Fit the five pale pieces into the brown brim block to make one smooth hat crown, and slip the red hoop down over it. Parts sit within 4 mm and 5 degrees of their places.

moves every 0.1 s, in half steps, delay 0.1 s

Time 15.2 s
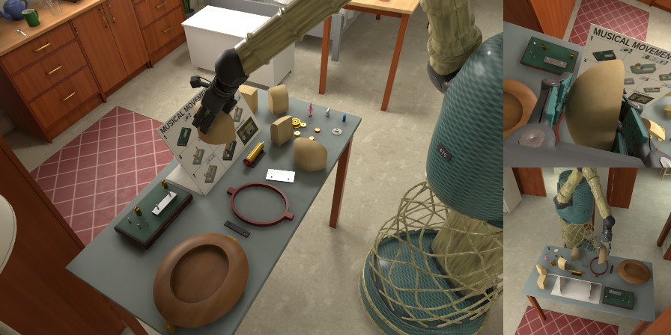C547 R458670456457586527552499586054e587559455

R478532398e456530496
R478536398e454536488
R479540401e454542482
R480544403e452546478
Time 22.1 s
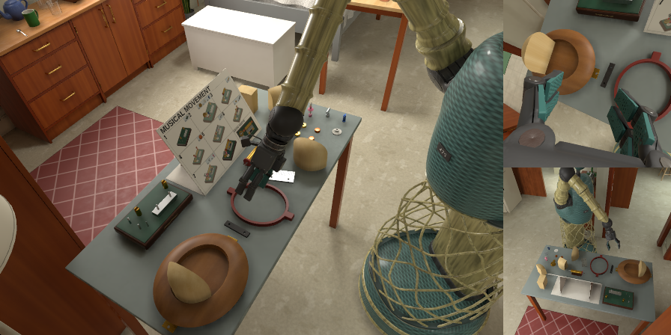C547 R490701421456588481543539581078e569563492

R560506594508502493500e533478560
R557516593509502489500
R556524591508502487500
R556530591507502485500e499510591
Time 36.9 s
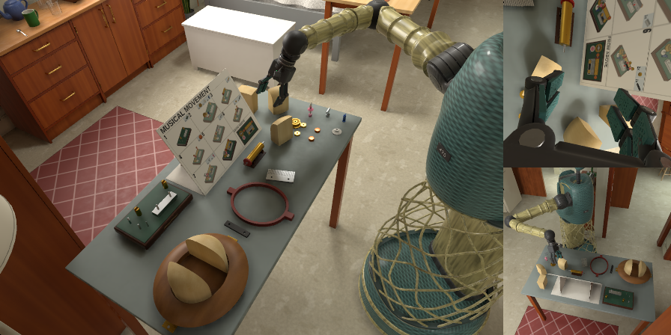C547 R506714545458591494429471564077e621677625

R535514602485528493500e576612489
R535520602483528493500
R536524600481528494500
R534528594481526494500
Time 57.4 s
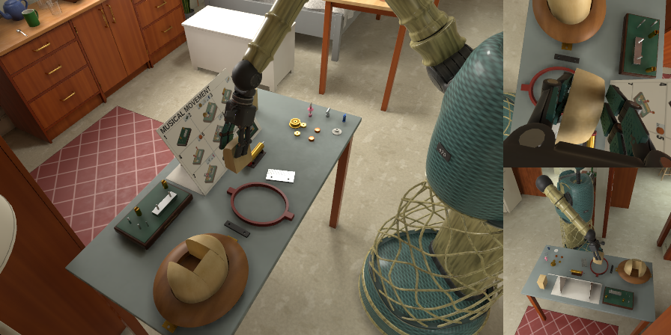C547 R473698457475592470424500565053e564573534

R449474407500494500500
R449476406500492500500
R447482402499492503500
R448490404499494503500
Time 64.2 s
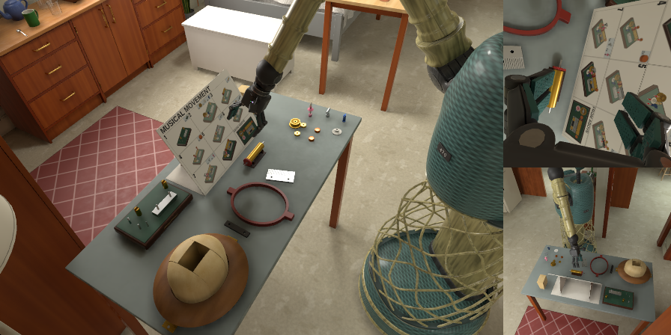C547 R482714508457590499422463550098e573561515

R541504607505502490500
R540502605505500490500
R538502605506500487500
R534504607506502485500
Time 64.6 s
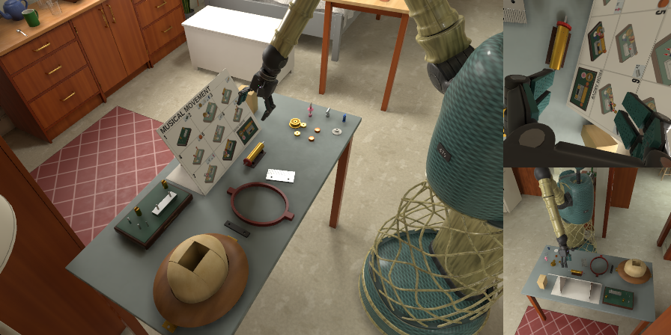C547 R491715530463593502420467549098e580562537

R527506609504502486500
R519508612503502484500e546544622
R508508611502500482500e538558618
R493510610500500481500e522564602
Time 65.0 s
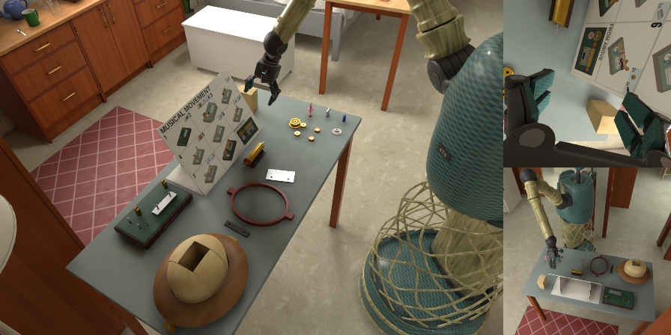C547 R497716551471596504417473549098e590569563

R474514604499500479500e499572585
R455516598499502477500e479580568
R440518584497502478500e457582548
R434518567495500480500
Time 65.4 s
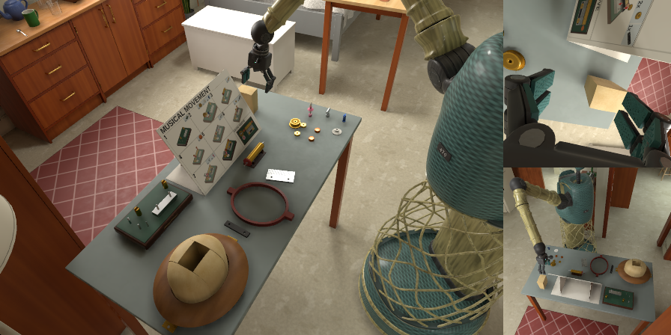C547 R492719576487599503414488549098e592585583

R445512542497500484500
R462506524499500490500
R481500506
R495496498
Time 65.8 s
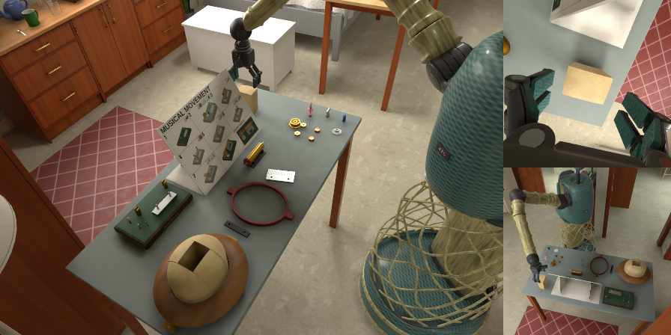C547 R480723588500600500413500549098e581598587

R499494492501500502500
hold
R501500496
R505508496
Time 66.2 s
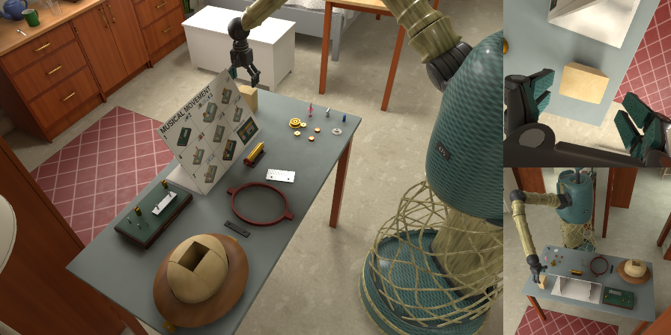C547 R480723587500600500413500549098e581597586

R511518494
R508532497
R503544501
R502538499
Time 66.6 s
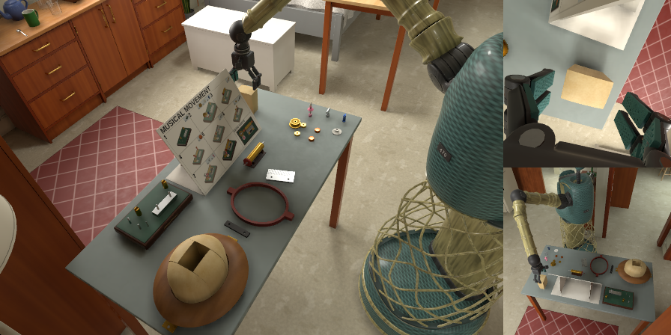C547 R481726586500600500413500549098e580599586

R503524497
R503508497
hold
hold
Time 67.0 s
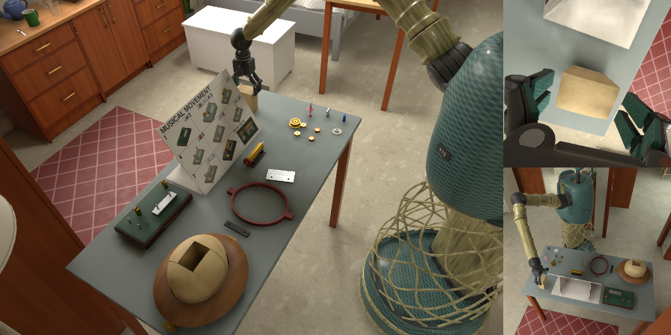C547 R481733587500600500413500549098e577601587

R499500496
R499500498
R500500500
R502498499
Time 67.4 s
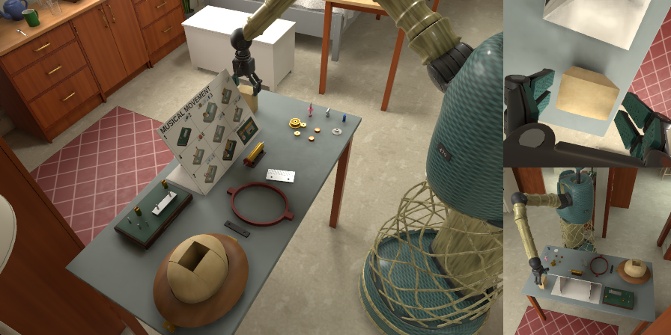C547 R481733586500600500413500549098e577602587

R503496497
hold
R501498496
R501498497
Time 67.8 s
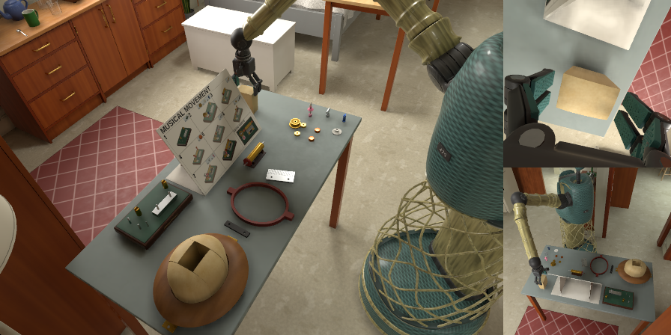C547 R481732586500600500413500549098e577601587

hold
hold
R501500502
R499502504500500500467
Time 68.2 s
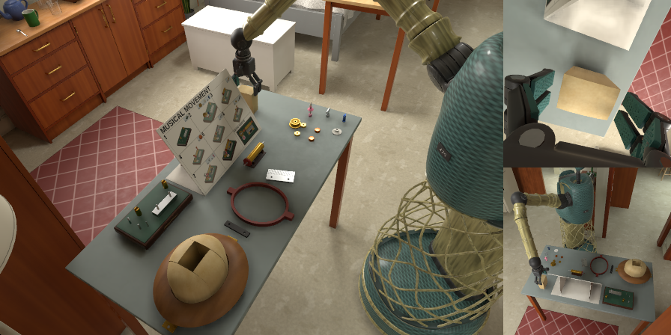C547 R481732586500600500413500549098e577601586

hold
hold
hold
R502494499
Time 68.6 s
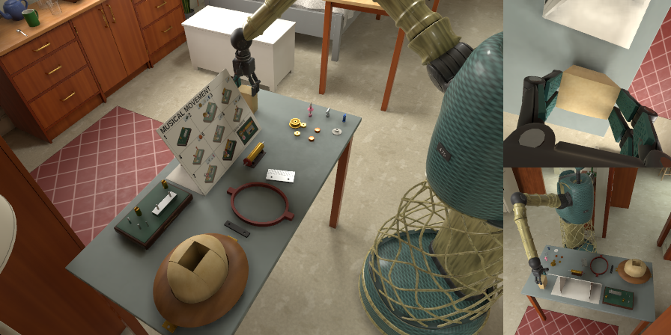C547 R481733587500600500413500549079e577602587

R502478499e512494504
R504458499e520484504
R509430495500494500500e532468502
R518408492500490500500e547456501
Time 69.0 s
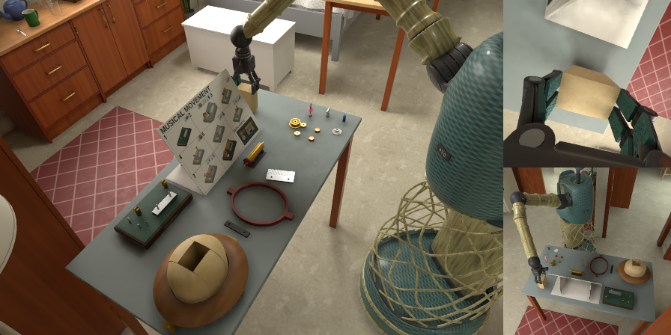C547 R481729587500600500413500549079e580600587

R528394490500486500500e560452503
R537390490502482499500e565454505
R537392483502480499500
R533396472499480498500
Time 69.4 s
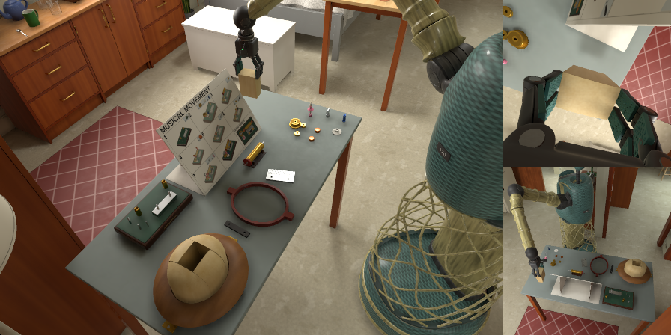C547 R487709586499600500408499540079e592590588

R522408452499478498500
R510422429499474498500e524468483
R499440410499474498500e505474477
R490452398500476500500e490476470
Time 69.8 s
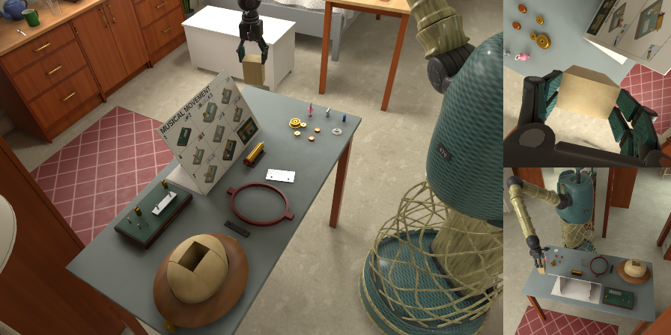C547 R491689576499600500403499524079e601582586

R484464391500478500500e478478465
R481470390500478500500e471482464
R478480391500480500500
R475484390498480501500
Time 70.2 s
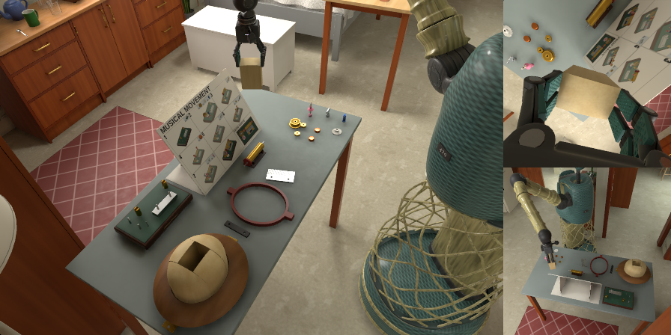C547 R489681554500600501400500507079e597577578

R474486388498480501500
R474488388498480501500
R473490389498482501500e452496453
R473490389498482501500e452498453
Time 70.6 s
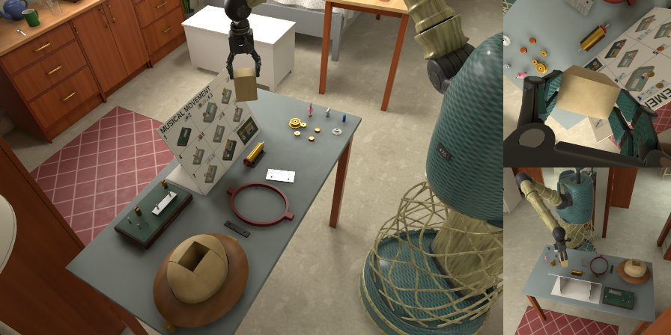C547 R483678531500600500400500493079e588573567

R473492391500480500500e453498448
R474492393500480500500e453498444
R473492391498482501500
R473490389498482501500
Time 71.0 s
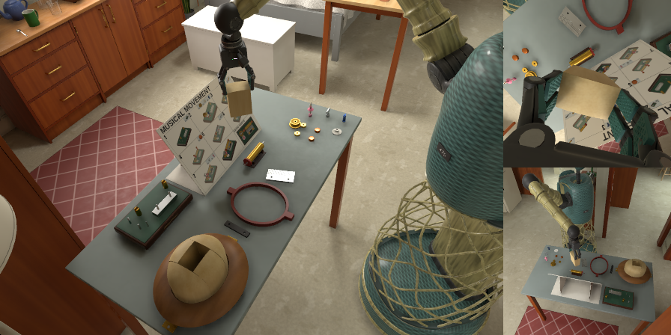C547 R478677508500600501402501479079e578572556

R473492391498480501500
R471494391498480501500
R472494393498482501500
R471494391498482501500
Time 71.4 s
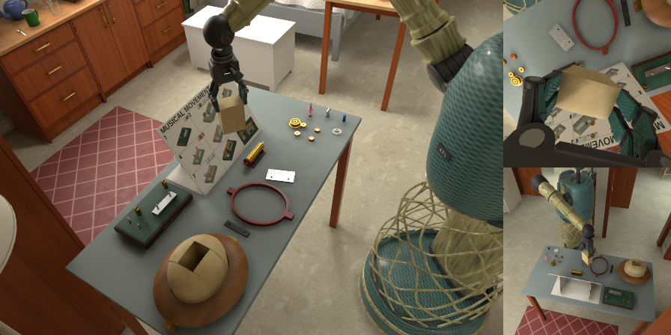C547 R472675484500600500406501465079e568573541

R474494393499482503500
R472494393501482502500e458516432
R472494393500482500500
R471498391498480501500
